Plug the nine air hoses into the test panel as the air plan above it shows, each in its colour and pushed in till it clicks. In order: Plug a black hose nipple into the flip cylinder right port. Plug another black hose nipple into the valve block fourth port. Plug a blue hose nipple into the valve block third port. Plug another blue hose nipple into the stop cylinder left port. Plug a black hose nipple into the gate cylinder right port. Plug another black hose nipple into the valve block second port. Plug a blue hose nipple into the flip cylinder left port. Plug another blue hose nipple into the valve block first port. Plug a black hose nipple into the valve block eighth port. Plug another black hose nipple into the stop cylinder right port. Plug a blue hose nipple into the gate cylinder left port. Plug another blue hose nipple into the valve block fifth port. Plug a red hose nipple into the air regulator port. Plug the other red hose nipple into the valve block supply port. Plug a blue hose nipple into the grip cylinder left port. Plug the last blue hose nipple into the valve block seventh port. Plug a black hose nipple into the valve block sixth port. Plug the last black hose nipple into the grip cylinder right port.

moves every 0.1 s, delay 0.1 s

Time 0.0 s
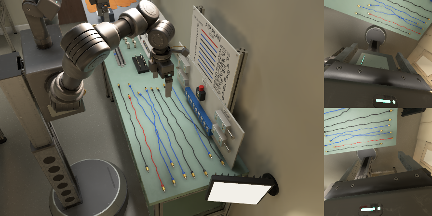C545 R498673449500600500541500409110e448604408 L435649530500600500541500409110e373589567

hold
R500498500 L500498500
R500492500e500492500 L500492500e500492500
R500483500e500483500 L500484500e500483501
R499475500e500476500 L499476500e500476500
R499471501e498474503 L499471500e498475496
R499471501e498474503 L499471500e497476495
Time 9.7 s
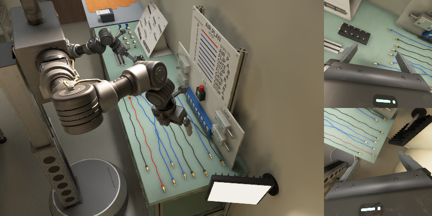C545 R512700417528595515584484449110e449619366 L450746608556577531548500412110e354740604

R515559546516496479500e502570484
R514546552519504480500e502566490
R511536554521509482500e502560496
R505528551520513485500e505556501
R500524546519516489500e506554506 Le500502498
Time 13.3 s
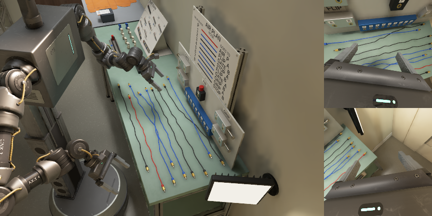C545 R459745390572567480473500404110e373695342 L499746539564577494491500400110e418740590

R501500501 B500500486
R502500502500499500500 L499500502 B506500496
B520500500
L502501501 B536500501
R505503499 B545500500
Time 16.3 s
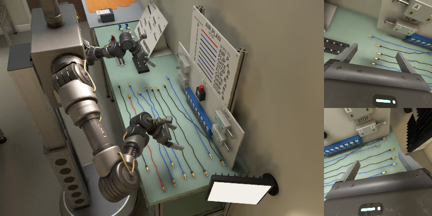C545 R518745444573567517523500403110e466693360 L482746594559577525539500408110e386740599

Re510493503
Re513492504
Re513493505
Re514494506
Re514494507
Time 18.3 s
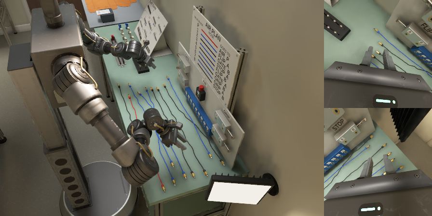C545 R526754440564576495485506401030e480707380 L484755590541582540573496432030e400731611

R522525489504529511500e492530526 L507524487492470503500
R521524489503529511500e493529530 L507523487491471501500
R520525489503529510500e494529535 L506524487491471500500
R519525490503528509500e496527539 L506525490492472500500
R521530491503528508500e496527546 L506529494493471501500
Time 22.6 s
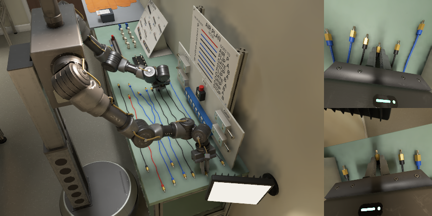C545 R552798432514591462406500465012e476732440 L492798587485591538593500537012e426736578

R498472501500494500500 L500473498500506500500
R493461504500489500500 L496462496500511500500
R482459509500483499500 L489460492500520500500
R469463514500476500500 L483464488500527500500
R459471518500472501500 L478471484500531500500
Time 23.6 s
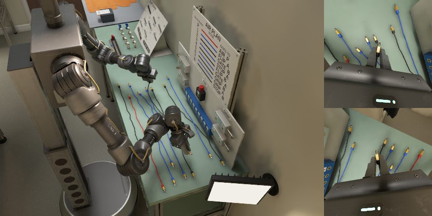C545 R528771446535591479448500415012e471729401 L480771576516591538593498464012e409737596

R473492564500475501500 L505489482501525502500
R479495570501478500500 L512492483500522501500
R482497572501480500500e512507541 L515493483500520500500
R483496574501480500500 L515494484500519500500
R484497573500480500500 L515493484500519500500
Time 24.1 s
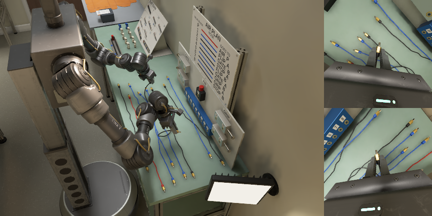C545 R516768477540591493484500401012e474729409 L484766567528591530572500431012e407739594

R486499571500480500500 L518494485500520500500
R499505565501480500500 L527495488500520500500
R514511557501480500500 L538497493500519499500
R530518544501483500500 L546498499500517499500
R539521532500485499500 L548500503500514499500
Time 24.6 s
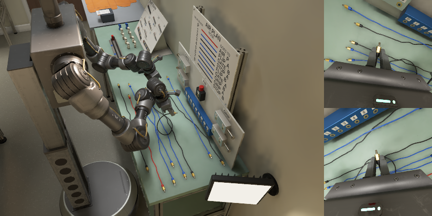C545 R515770508540592507517500401012e470736435 L496764562536591519546500411012e410742583

R540524522500489499500 L546504505500511500500
R536525517500491499500 L540508506500509500500
R528524511 L530513506
R521521506 L521515506
R515513503500500499500 L515512505500500499500
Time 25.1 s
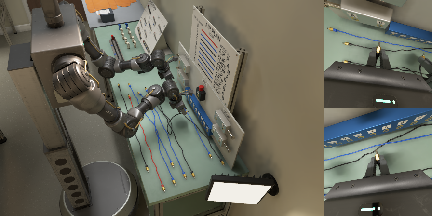C545 R531782518538592513532500405012e456740459 L515768565538592513532500405012e420740570

R513506503 L512506504
R511502502 L510502503
R509501502 L509500502
L505500502
R502500500
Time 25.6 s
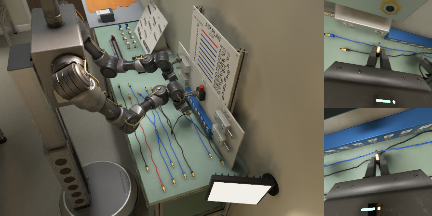C545 R536784520539591513532500405012e457738464 L521770566539591513532500405012e424739568

hold
hold
hold
hold
R504500501 L503500504
R508500503 L506500508
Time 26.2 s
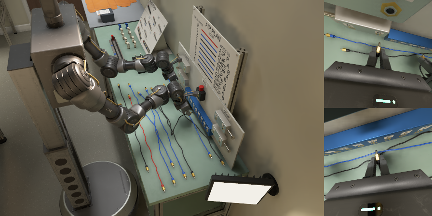C545 R537784520539591513532500405012e457737464 L521770567539591513532500405012e424739568

R511499504 L508500509
R511499504 L509500508501500500500
R511500504 L510500506
R510500503501500499500 L510499504
R510499503 L509500502
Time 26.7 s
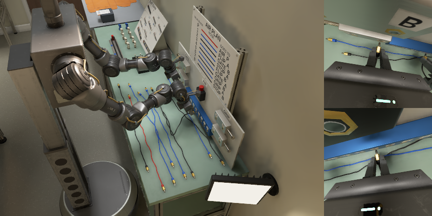C545 R541785521538591513532500405012e460735467 L525771570539591514532500405012e427737568

R510499502 L509499503500500499500
L508499503500500498500
R507499501500500498500
hold
hold
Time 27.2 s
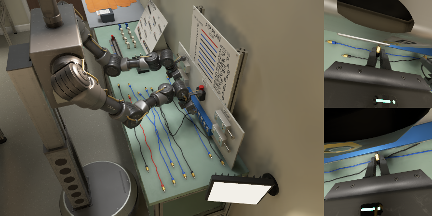C545 R543784522538591513532500405012e461734469 L526771571538591513532500405012e429736568

R509499502 L508499503
R511499503 L511499503
R513499503 L512499504
R514499503 L513500504
L513500504
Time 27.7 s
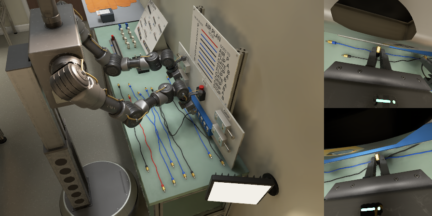C545 R543784522538592513532500405012e462733470 L527771571538592513532500405012e431735567

hold
hold
R503500501 L503499501
R498500499500500499500 L498499499500500500500
R497500499500500500500 L497499499
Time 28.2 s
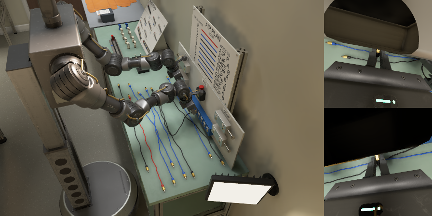C545 R544784522538591513532500405012e463733470 L528771571538591513532500405012e431735567

R497500499
hold
hold
R499500499500500501510 L500500499500500500510
R500499499 L500499499
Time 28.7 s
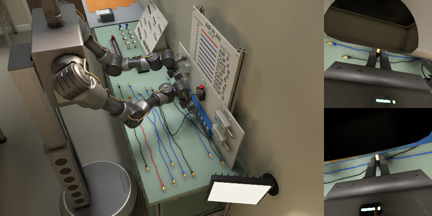C545 R544784522539591513532500405012e462733469 L528771571538592513532500405012e430735568

R498494499500500500500 L498494499
R494487497 L494488498
R485479493500501500500 L484483496500499500500
R474474488500502500500 L472481493500498500500
R459473481500505500500 L455488491500495500500
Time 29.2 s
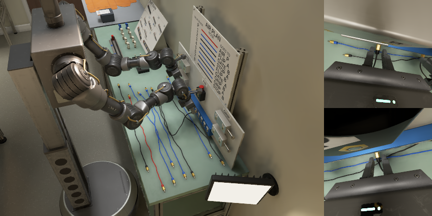C545 R542780521539591513532500405022e461735466 L525767570538591513532500405022e429736568

R448475475500507500500 L442497491500493500500
R443479466500511500500 L434505494500489500500
R449482459500515501540 L438506500500486500525
R471489449500523501540 L454507516500480501500
R496495443500530502540 L473508531500476501500
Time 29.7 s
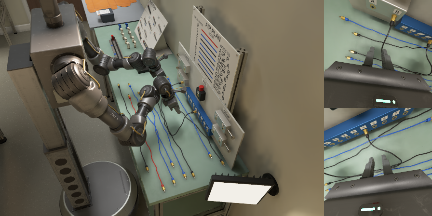C545 R519768508541591508518500402022e468737439 L499765567537591519545500411028e411742580

R518501442499534502540 L492507543500473501500
R529504445500534502540 L503507545500473500500
R533505447499534501528 L507505547500472500500
R533505446500534500500e511489487 L507505547500473500500
R533505448499533500500 L507505546500473500500
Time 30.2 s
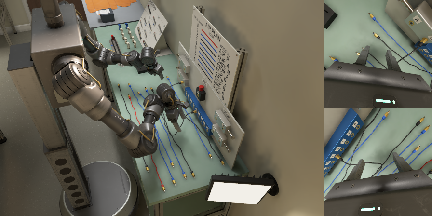C545 R526768482538592487466500406087e479730423 L494768585526591532578500438047e410739592

R533508449500533500500 L508508545500473500500
R533514457500532500500 L511514541500474500500
R532521466500530499500 L513521537500476500500
R528526477499525499500 L514526529500480500500
R524528486499521499500 L514528523501483500500
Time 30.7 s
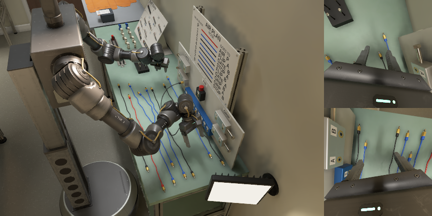C545 R542774459525592469422500437087e481728425 L498774606509591539597500477047e418734595

R520529493499517500500 L513529516501486500500
R518528496500514500500 L513527512501488499500
R514522499500510499500 L510522508500491499500
R509516500500507499500 L508515505500494499500
R505508501 L504508503
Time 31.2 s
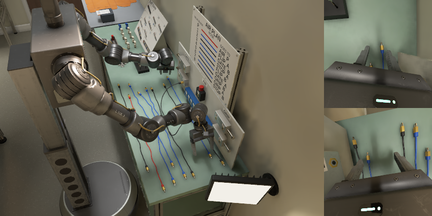C545 R552787455515592463408500462087e480728445 L504787615499591541600500501047e428731588

hold
hold
hold
hold
hold
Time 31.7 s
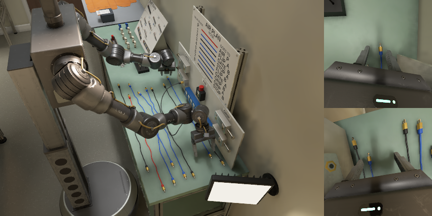C545 R553789455515591462406500465087e480728448 L505789615499591541600500503047e430731587

hold
R499505500499502500508 L500505499500500500508
R498510500499503500500 L499511498
R498517501500504500500 L499517498
R499520500500503500500 L499520498
R499518500500502500500 L500518498499500500500
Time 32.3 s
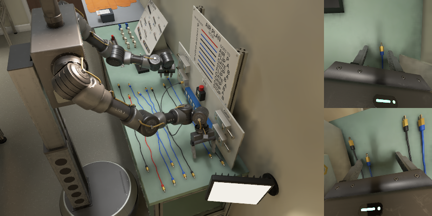C545 R552794455513591461405500468095e480727451 L505794615499591541600500503055e430731585

R499513500 L500513499
L500506500
hold
hold
R500502500500500500460 L500501500500500500460
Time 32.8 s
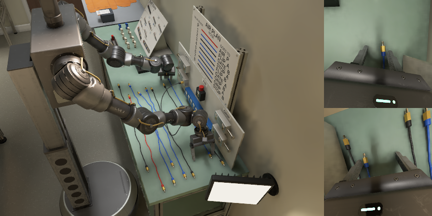C545 R552798455513591461405500469095e480727454 L505798615499592540600500503055e431731583

R500502500500500500460 L500501500500499500460
R500502500500500500460 L500501500500500500460
R501502500500500500460 L501501500500500500461
R501502500500500500460 L502501500
R501502500500500500460
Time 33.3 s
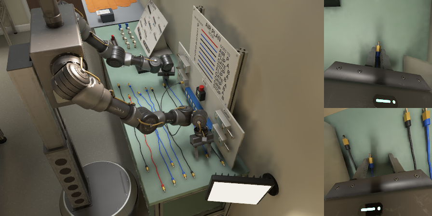C545 R552798455513591461405500469055e480727454 L504798615499592540600500504012e431731583

R500502500500500500460
R500502500500500500466
hold
hold
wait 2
R500501499500500500510
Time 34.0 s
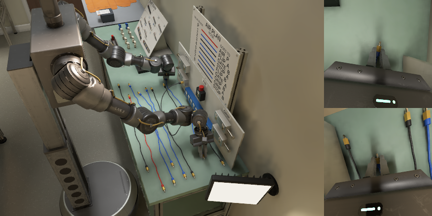C545 R552798456513591461405500469012e480727454 L505798615499592540600500504011e432731583

R500500499500500500518
R500497499
R501492500
R501485500
R501481500
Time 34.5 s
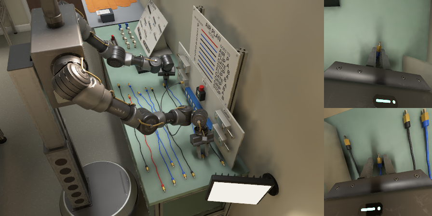C545 R552796455513591461405500469030e480727453 L505798615499591540600500504011e432731583

R500482500
R500486500
R500492501
R501497500
hold
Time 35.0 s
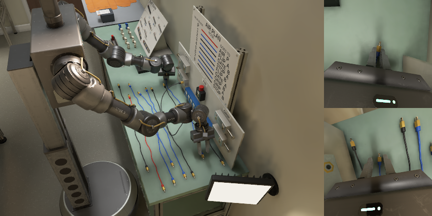C545 R552789455513591461405500469030e481727450 L505798615499591540600500504011e432731583

hold
R500500500
hold
hold
hold
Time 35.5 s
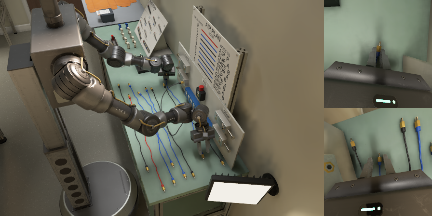C545 R552789455513591461405500469030e481727450 L505798615498591540600500504011e432731583

hold
hold
hold
hold
hold
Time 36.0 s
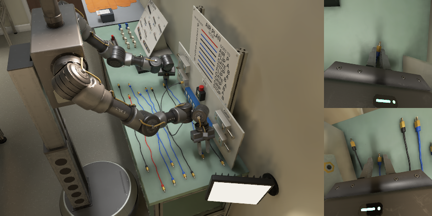C545 R552789455513591461405500469030e481727450 L505798615498591540600500504011e432731583

hold
hold
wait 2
R498505502
R497510504501500500500
R496516505501501501500
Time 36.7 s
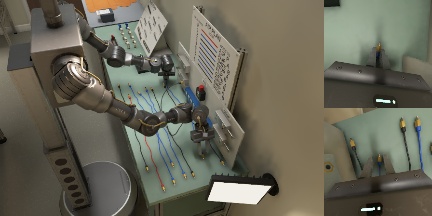C545 R552790456513591461405500469030e481727450 L505798615498591540600500504011e432731583

R497519504
R497518503
R498513502
R500507501
hold
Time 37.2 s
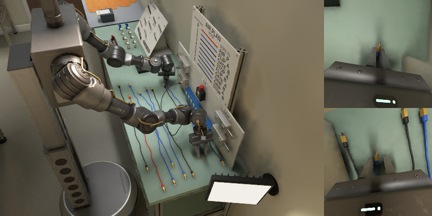C545 R551798457512591461405500470029e479727455 L505798615499592540600500504011e432731583

hold
R500501500500500500470
hold
hold
hold
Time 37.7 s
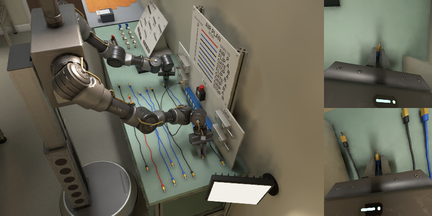C545 R551798457512591461405500470013e479727455 L505798615498591540600500504011e432731583

hold
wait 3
Re499503494
Re498506486
R500502499e497507480
Re497506479
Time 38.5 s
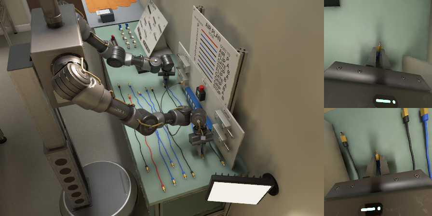C545 R551798457512591461405500470012e479728453 L505798615499592540600500504011e432731583

Re498505480
Re498504481
Re499503483
Re500502485
R500501499
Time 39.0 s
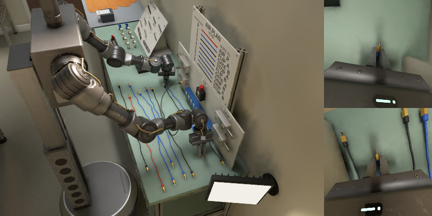C545 R551798457512591461405500470012e478730444 L505798615499592540600500504011e432731583

R498497499500498500500e498503487 L498496499500501500500
R496491498500496500500 L496490499500503500500
R491477497500493500500 L491477497500507500500
R485465496500489500500 L486464495500511500500
R479455494500486500500 L479455492500514500500
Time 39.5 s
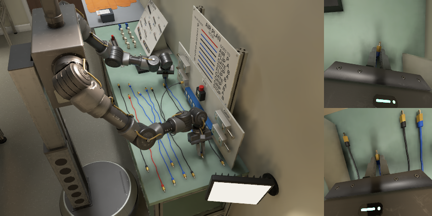C545 R549793457515591462407500464012e477732437 L503792614501592540600500498011e428733585

R474452492500484500500 L475452490500515500500
R467457487500482501500 L465458483500515501500
R458466481500481501500e462515464 L455466476500513501500
R450476475499480501500e452516462 L444476469500511501500
R445481471499480500500 L439481466500509500500e452502523
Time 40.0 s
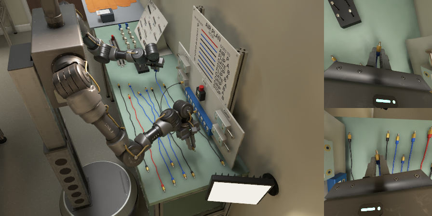C545 R533773451525592469421501439012e465738419 L487773605511591539597500474011e410736598

R444485471499480500500 L437485465500509499500
R444486471500480500500 L438485464499510498500
R447486474500479501500 L444486459499512497500
R452487478499479501500 L453488453498513496500
R469490491499479500500 L478492445497515497500
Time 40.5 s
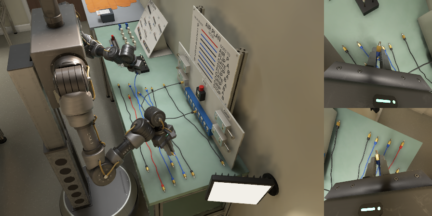C545 R507765437534592479447501416012e438743401 L459765587521591536590496457011e388735609

R491494506499480500500 L509496440497516498500
R511498518500482500500 L535501438498516499500
R522501523500484501500 L548503440500515500500
R524502525500485501500 L550504442501514501500
R522501526500485500500 L548503442502514502500
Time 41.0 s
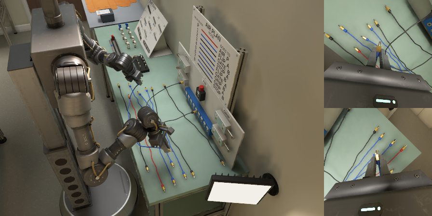C545 R507763442539592490475500403012e429744402 L468764559531591528577493436011e397739599

R520500525500486499500 L545502443502513503500
R520500525501486499500 L546502442503512504500
R522500525501486500500 L548503443503513503500
R523501526500485500500 L550504445501514502500
R529500525500485500500 L552508455500515500500
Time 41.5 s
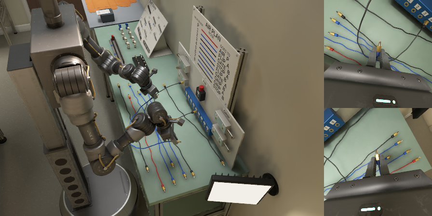C545 R517764454540592500499500400012e435747416 L491766532532591526562501421011e421739574

R535500526500484499500 L554512467499516499500
R542500523500485500500 L555518485499516499500
R546501521500486500500 L553522500499515499500
R546503518500487500500 L549525510499513499500
R542507516500489499500 L544526513499511499500
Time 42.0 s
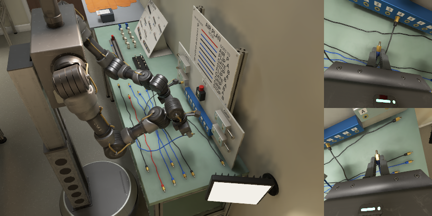C545 R536764466539592510524501403012e446747436 L517774522537592517540501408011e433734558

R532512511 L534524512499507499500
R523515507500497499500 L523522508
R516513504 L516515506500501499500
R513508503 L513509506
R511503503 L512503506500500500500
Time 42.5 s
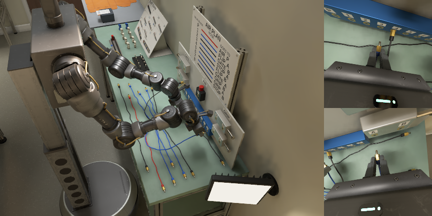C545 R549770471538591513532500405012e455743446 L530784526539591513532500405011e440729555

R509502502 L509502505
R506500502 L506500502
hold
hold
hold
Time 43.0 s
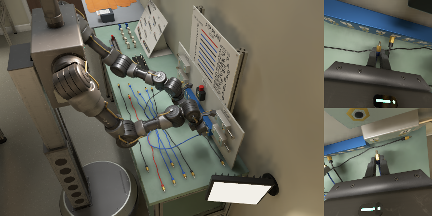C545 R552771472539591513532500405012e458742447 L534784527538592513532500405011e443727554

hold
R500500500
hold
hold
R503499500 L501500502
R506499500 L503500504
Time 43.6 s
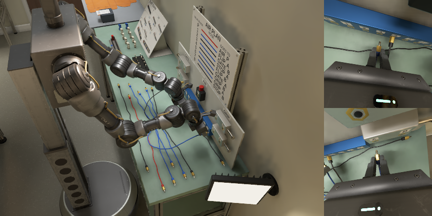C545 R552771472539591513532500405012e458742447 L534784527538592513532500405011e443727554

R510500501 L505500506
R512501502 L507501507
R512500502 L508501506
R510499502 L508500504500500499500
R508499502 L508499502
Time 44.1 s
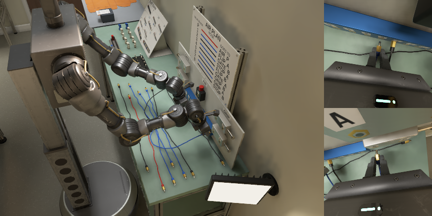C545 R557771472538591513532500405012e462740448 L536785530538592513532500405011e445725554

R508499503 L508499503
R508500502500500499500 L507499503
R508500502 L509499504501499498500
R508500502 L509499504501499498500
hold
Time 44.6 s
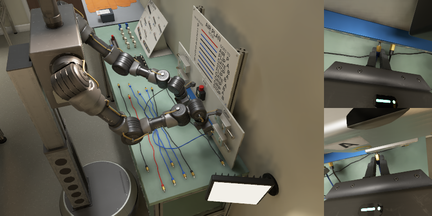C545 R559771473538591513532500405012e465738449 L538785530538592513532500405011e447723553

R505500502
L504498503
hold
R506500502500500498500 L505498504
R509499503 L509498505500499498500
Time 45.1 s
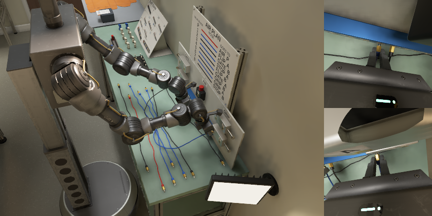C545 R559771473538592513532500405012e465738449 L539785531538591513532500405011e448722553

R511499504 L511498506
R513499505 L512498506
R513500505501500497500 L513498506
R512500504
hold
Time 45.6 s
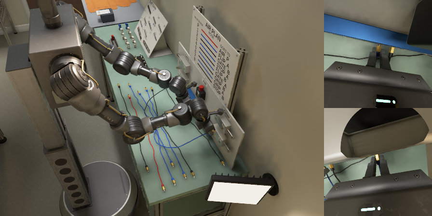C545 R561771474538592513532500405012e467737449 L540785531538592513532500405011e449721552

hold
R503500501500500499500 L503498502501499499500
R498500500500500500500 L498498500
R497500499 L497498499500500499500
R497500499
